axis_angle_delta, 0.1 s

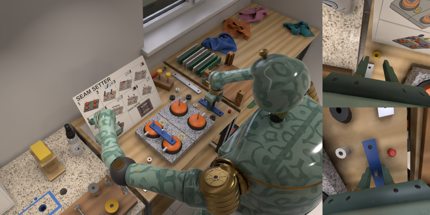R 425 -321 15, 0 1 -100, 2 -100 -1, 29. L 586 246 62, 0 0 -100, 0 -100 0, 40. Base. Camera -18 558 1123, 44 -47 -77, -71 -70 2

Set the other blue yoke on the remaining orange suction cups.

right position: 0.1 0.2 3.3; rotation: -0.15 -0.98 -0.16 0.1; gripper: 2.2
left position: 0.0 0.0 0.0; rotation: 0.56 -0.68 0.47 0.1
base: 0.0 0.0 0.0
